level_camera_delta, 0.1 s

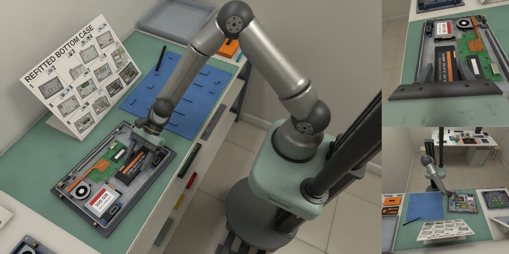R -188 853 452, -46 60 -65, -82 0 57, 64. Base. Camera 891, 1 82 58, 100 -1 0

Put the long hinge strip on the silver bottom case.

R504481512501490500463
